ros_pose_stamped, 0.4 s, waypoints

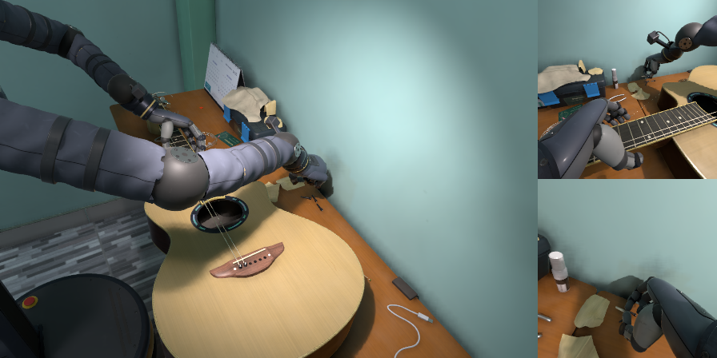R 731 -168 54, 4 27 -96, 100 -8 2, 0, tips 17 36 106, 19 53 108, 6 45 63, -10 42 56, -22 42 51. L 466 3 110, 1 -57 -82, -100 -1 0, 63, tips 15 -7 125, 21 -84 125, 4 -85 125, -12 -85 122, -27 -81 109. Camera 260 -773 698, 39 66 -64, 88 -47 6
right_pose: {position: {x: 0.7313, y: -0.1676, z: 0.0543}, orientation: {x: -0.727, y: -0.672, z: -0.108, w: 0.087}}
right_gripper: {position: 0.0000}
right_thumb: {thumb_x: 0.0174, thumb_y: 0.0358, thumb_z: 0.1063}
right_index: {index_x: 0.0189, index_y: 0.0530, index_z: 0.1082}
right_middle: {middle_x: 0.0064, middle_y: 0.0453, middle_z: 0.0626}
right_ring: {ring_x: -0.0100, ring_y: 0.0423, ring_z: 0.0561}
right_little: {little_x: -0.0219, little_y: 0.0416, little_z: 0.0507}
left_pose: {position: {x: 0.4656, y: 0.0027, z: 0.1095}, orientation: {x: 0.678, y: -0.670, z: 0.214, w: 0.211}}
left_gripper: {position: 0.0630}
left_thumb: {thumb_x: 0.0153, thumb_y: -0.0065, thumb_z: 0.1246}
left_index: {index_x: 0.0209, index_y: -0.0842, index_z: 0.1254}
left_middle: {middle_x: 0.0041, middle_y: -0.0848, middle_z: 0.1253}
left_ring: {ring_x: -0.0124, ring_y: -0.0853, ring_z: 0.1216}
left_little: {little_x: -0.0272, little_y: -0.0806, little_z: 0.1095}

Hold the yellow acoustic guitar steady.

right_pose: {position: {x: 0.6894, y: -0.2072, z: 0.1306}, orientation: {x: -0.698, y: -0.714, z: -0.060, w: 0.022}}
right_gripper: {position: 0.0003}
right_thumb: {thumb_x: 0.0182, thumb_y: 0.0402, thumb_z: 0.1032}
right_index: {index_x: 0.0196, index_y: 0.0482, index_z: 0.1059}
right_middle: {middle_x: 0.0064, middle_y: 0.0454, middle_z: 0.0626}
right_ring: {ring_x: -0.0104, ring_y: 0.0418, ring_z: 0.0568}
right_little: {little_x: -0.0215, little_y: 0.0416, little_z: 0.0506}
left_pose: {position: {x: 0.4656, y: 0.0027, z: 0.1095}, orientation: {x: 0.679, y: -0.670, z: 0.214, w: 0.211}}
left_gripper: {position: 0.0497}
left_thumb: {thumb_x: 0.0153, thumb_y: -0.0128, thumb_z: 0.1246}
left_index: {index_x: 0.0209, index_y: -0.0761, index_z: 0.1255}
left_middle: {middle_x: 0.0042, middle_y: -0.0768, middle_z: 0.1254}
left_ring: {ring_x: -0.0124, ring_y: -0.0772, ring_z: 0.1216}
left_little: {little_x: -0.0272, little_y: -0.0753, little_z: 0.1095}
